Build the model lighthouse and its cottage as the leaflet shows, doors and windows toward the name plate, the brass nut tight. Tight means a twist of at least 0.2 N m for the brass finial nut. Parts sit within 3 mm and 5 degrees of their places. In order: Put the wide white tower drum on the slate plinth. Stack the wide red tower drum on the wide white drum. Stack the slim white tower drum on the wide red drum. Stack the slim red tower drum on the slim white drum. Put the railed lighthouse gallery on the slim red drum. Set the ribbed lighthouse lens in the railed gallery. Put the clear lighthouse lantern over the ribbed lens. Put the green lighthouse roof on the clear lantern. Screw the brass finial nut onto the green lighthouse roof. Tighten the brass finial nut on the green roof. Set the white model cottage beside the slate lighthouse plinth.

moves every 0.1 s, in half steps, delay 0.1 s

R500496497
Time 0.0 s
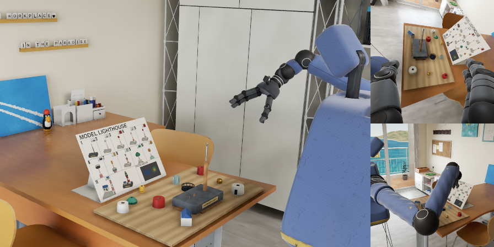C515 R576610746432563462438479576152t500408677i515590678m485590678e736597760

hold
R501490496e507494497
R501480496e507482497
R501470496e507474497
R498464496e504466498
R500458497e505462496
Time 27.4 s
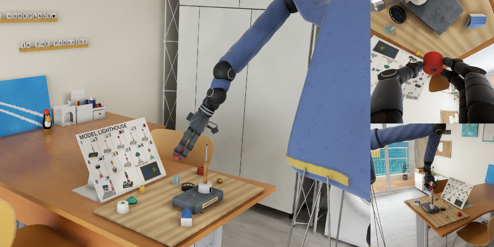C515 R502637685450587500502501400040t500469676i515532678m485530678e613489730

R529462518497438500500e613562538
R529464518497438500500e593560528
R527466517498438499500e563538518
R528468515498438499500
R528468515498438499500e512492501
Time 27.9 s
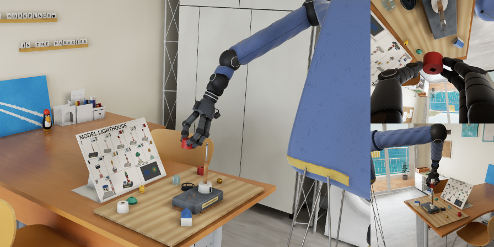C515 R510628689459587473556501417040t500469676i515532678m485530678e639500738

R531470519500438500500e498496499
R538476519500438497500
R544484521500442497500e477484494
R550492523498448499500e490498498
R549502520498462499500e496502499
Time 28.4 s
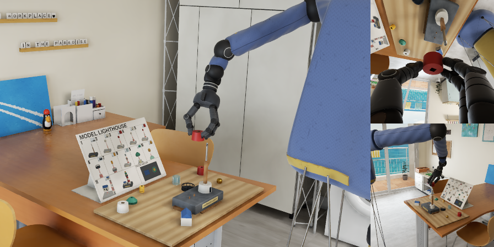C515 R520621693479587455592501460040t500469676i515532678m485530678e639496738

R539508515500480497500e496500499
R523508506500492497500e491504499
hold
R501498498501500498500
hold
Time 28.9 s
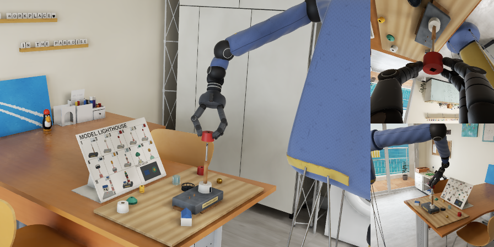C515 R529623697489587451598500478040t500469676i515532678m485530678e640496738

hold
R500498497
hold
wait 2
R498506496504500498500
R498518496507500497500
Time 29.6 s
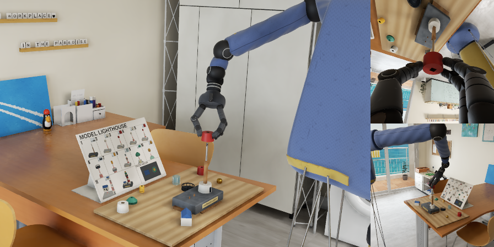C515 R529623697489587452597500478040t500469676i515532678m485530678e639496738

R498526496
R500532497
R501554498
R503576500e487572505
R502576497e491576506
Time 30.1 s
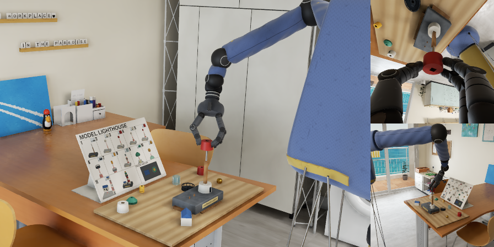C515 R528634697490588454597499478040t500469676i515532678m485530678e635501738

R501564498
R500558497
R501564496
R502578497503498500500
R502586497
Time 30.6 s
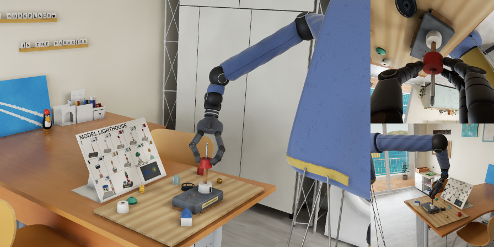C515 R528653697491588454598499478040t500469676i515532678m485530678e632515739

R500574497500498500500
R501556498e476534496
R502534497e485522497
R502516497502500501500t500512497i500490498m500491498
R502504497t500504499i500497499m500497499
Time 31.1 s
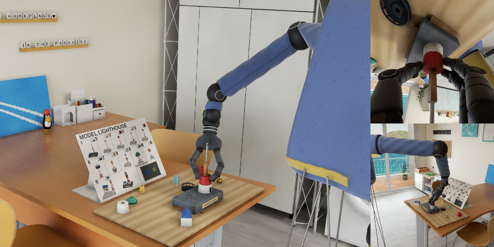C515 R528670697492588454598499480040t500469676i515532678m485530678e626526737

Rt500499500i500501500m500501500
Rt500498500i500502500m500502500
Rt500497500i500503500m500503500
Rt500496500i500504500m500504500
Rt500492500i500507500m500507500
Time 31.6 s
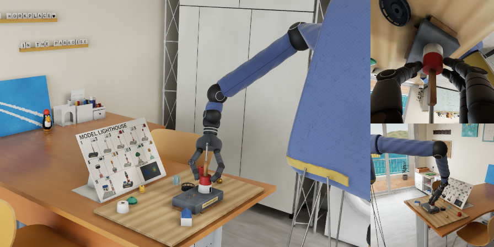C515 R528670697491588454598499480047t500465677i515535678m485533678e626526737

Rt500494500i500504500
hold
R500498497
hold
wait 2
R503486517t500498500i500502500m500502500
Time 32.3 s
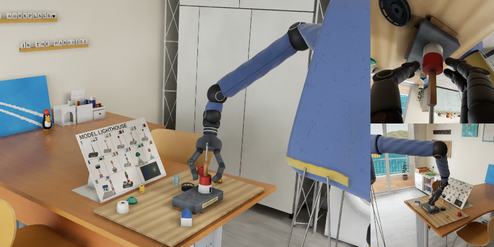C515 R528670697491588454598499480058t500459677i515540678m485539678e625526737

R504472537
R497450557m500502500e511484505
R484432562e508484503
R461418548e487476498
R440416524e460468494
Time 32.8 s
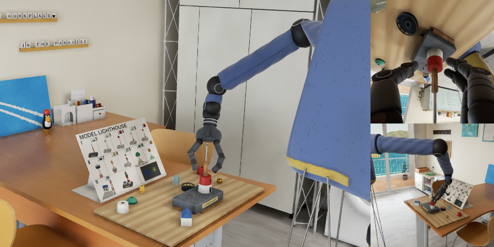C515 R527661708491588454598499480062t500457677i515541678m485541678e629522738

R419424497500500500500
R410440476500502500500
R404458462500506500500
R403472454500508500500
R404488445500508500500
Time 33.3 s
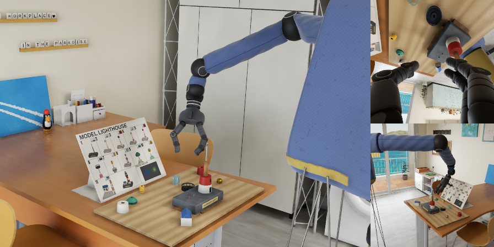C515 R506644708490588454597499477062t500457677i515541678m485541678e615516735

R406502442500508500500
R408516440499508502500e423534468
R410526440500508503500e425536464
R413536439500508503500
R416544441500510503500
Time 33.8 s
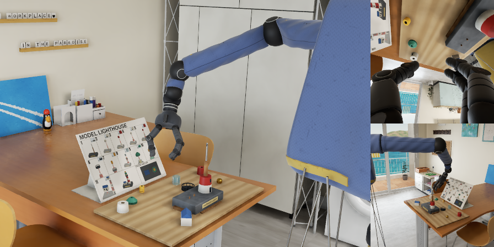C515 R481646693487588454596499471062t500457677i515541678m485541678e595523726

R423556443500510503500
R426560446500508503500
R430566446500508503500
R435572447500508503500
R444572454500508503500
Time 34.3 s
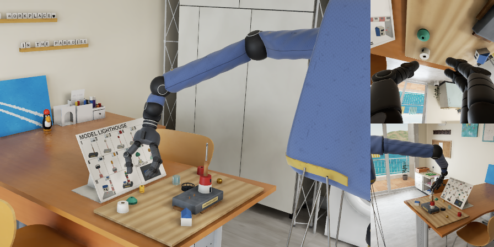C515 R460661678483587454593499464062t500457677i515541678m485541678e576537714

R454564461
R471548472
R483530483502502501500
R493512493
hold
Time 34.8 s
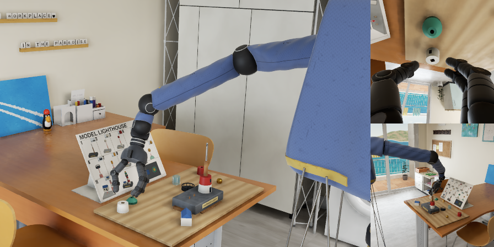C515 R449676669481587454592499461062t500457677i515541678m485541678e565549703

hold
hold
hold
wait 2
R501500498
hold
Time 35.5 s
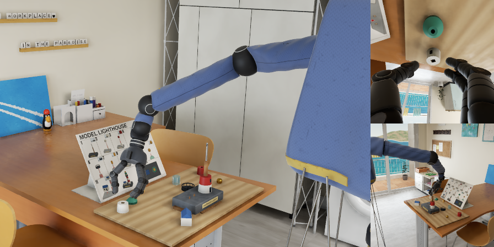C515 R448677669481587455592500461062t500457677i515541678m485541678e565550703

R501498498
hold
hold
R498510486
R493524475t500504500i500498500m500498500
R492538473t500503500i500497500m500497500
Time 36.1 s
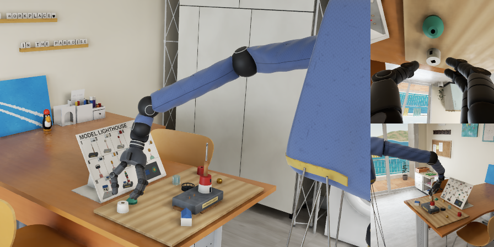C515 R448679668481587454592499461062t500457677i515541678m485541678e565551702

R494540481t500504500
R498534489t500510498i500492499m500492499
R500522493t500502500i500499500m500499500
R500508497t500507499i500494500m500494500
Rt500496501i500501501m500501501
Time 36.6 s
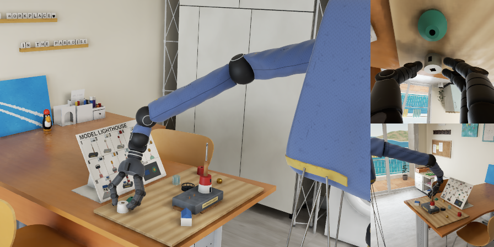C515 R447688665481587454592499461049t500465676i515536678m485536678e562557697

hold
hold
hold
Rt500504500i500495500m500495500
Rt500505500
Rt500505500i500495500m500495500
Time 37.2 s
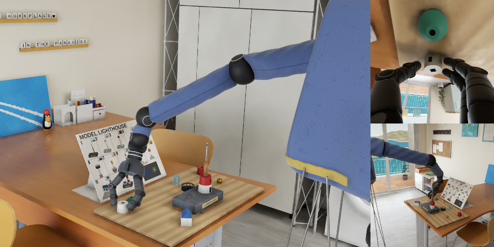C515 R447688665481587455592500461050t500462677i515535678m485535678e562558697

Rt500505500i500495500m500495500
Rt500505500i500494500m500495500
Rt500505500i500494500m500495500
Rt500501500i500499500m500499500
Rt500506498i500495498m500495498
Rt500512496i500490497m500491497
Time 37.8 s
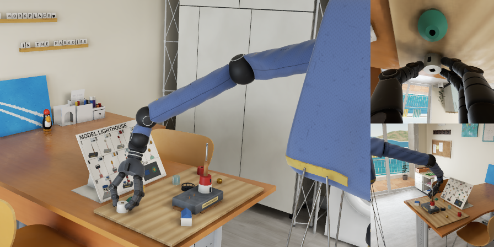C515 R447688665481587455592500460037t500469677i515529679m485529679e562558697

Rt500516495i500487496m500488496
R502494497
R508478499t500516495i500487496m500488497
R515460503500504500500
R531436512500514500500e551466556
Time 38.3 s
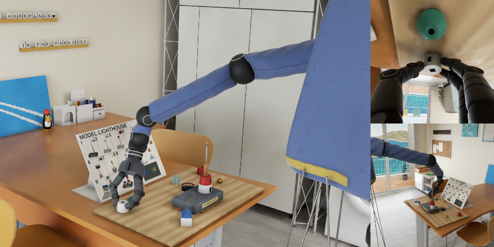C515 R447686665481587455592500461035t500470676i515528678m485527678e563557698

R550420516500528500500e582462582
R558418518500542500500
R557424516498550499500
R558430514497556500500
R558432514497558500500
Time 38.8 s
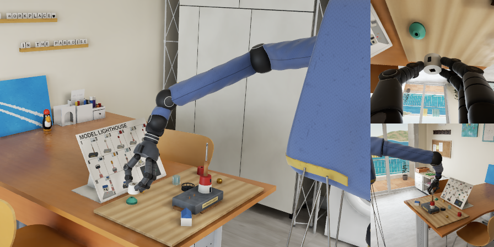C515 R459668669468587463576500435035t500470676i515528678m485527678e587548719

R560434515498558499500
R558434514500558500500e583486539
R560436515500558500500e573482532
R562436516500558500500e563486525
R565440516498558499500e552484520
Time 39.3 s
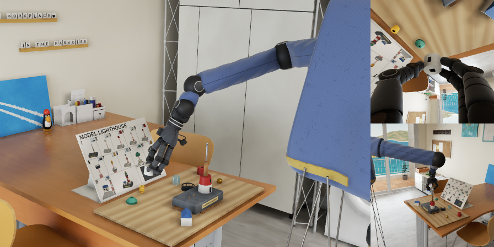C515 R475650675452587485531501405035t500470676i515528678m485527678e612546731

R565444516498558499500e538480515
R565446519500558500500e526474511
R565446519501558498500
R565448519500560497500
R565450519500560497500
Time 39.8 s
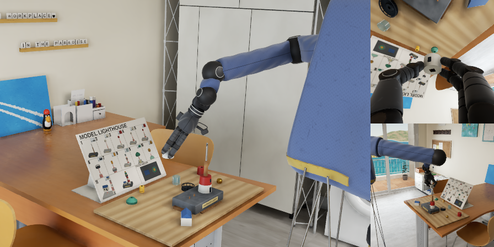C515 R493635681450586511477499403035t500470676i515528678m485527678e622539735

R569454519501560496500e471454499
R571458521501558496500e463448494
R566466521502554497500e463452494
R559474520501548496500e464444489
R558478519502542494500
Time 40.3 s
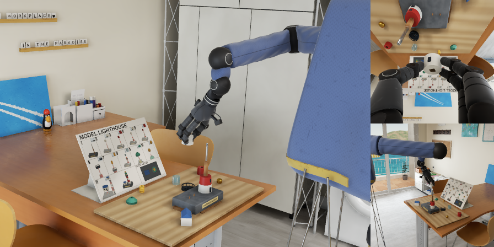C515 R511624688461586534431497428035t500470676i515528678m485527678e618528735

R564486520502534494500e477404491
R566496521501526496500e496398495
R551502518501516496500e508428499
R533508509e507472500
R513506502e504492501
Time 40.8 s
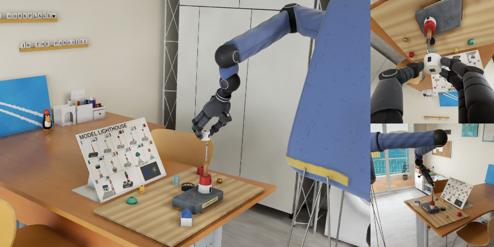C515 R527621694473586543414498449035t500470676i515528678m485527678e614507734

Re506498502
R500500497
hold
hold
hold
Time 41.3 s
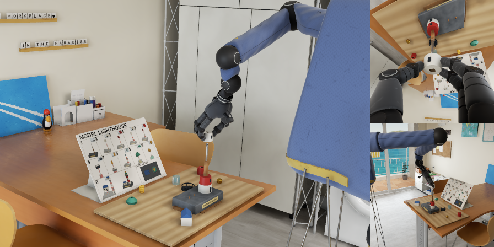C515 R529623695474586543414500450035t500470676i515528678m485527678e614506733

R502506497498502499500e502500501
R503516500e498498499
R501520498498502499500e502504501
R501526498
R500544497
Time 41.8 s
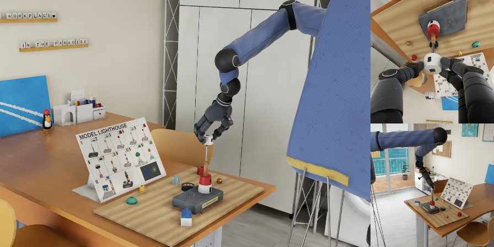C515 R529626696476587543413500451035t500470676i515528678m485527678e613505733

R502566497
R502568497e495554504
R501560496e499544502
R499552494
R501546496500498500500
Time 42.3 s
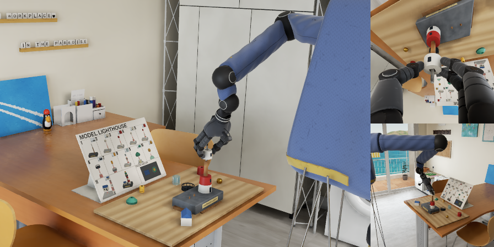C515 R529643696476587543413500451035t500470676i515528678m485527678e610516733

R502554497500496500500
R502562497500494500500e515550506
R501556498500494503500e517540504
R500540497500496503500e515532503
R500524497
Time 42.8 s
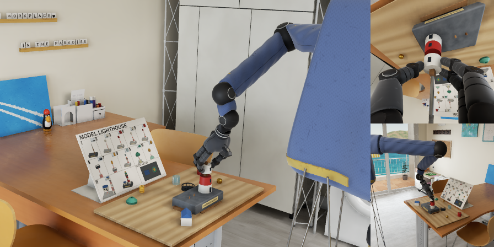C515 R529658696474587542415500448035t500470676i515528678m485527678e611527733

R502516497t500512497i500491498m500491498
Rt500504499i500497499m500497499
Rt500499500i500501500m500501500
R500498497t500498500i500502500m500502500
Rt500497500i500503500m500503500
Rt500496500i500504500m500504500
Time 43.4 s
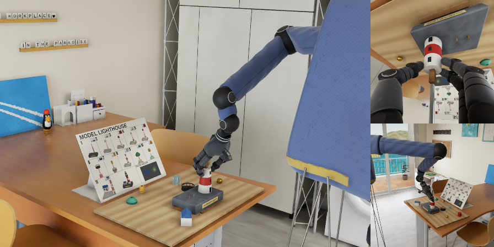C515 R529661696474587542415499447038t500469676i515529678m485529678e612531733

Rt500492500i500508500m500508500
Rt500495500i500506500m500506500
hold
hold
hold
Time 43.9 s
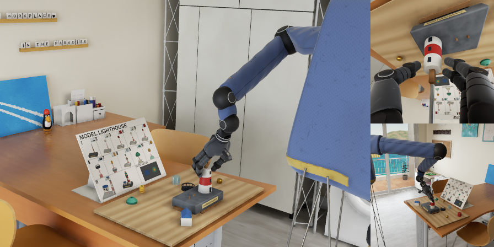C515 R529662696474587541415499447053t500462677i515537678m485537678e612531733

hold
R501478496t500498500i500502500m500502500
R500456497
R495428507e514450508
R492412519e522438510
R481410541e535440512
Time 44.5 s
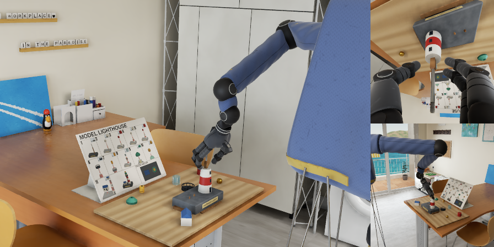C515 R529651697473587542415499447056t500460676i515539678m485539678e613525734

R478428563501498498500e551454514
R478452584501486498500e583476521
R481476594500474500500e605486525
R491496589500464500500e614494521
R497506578499456502500e611500519
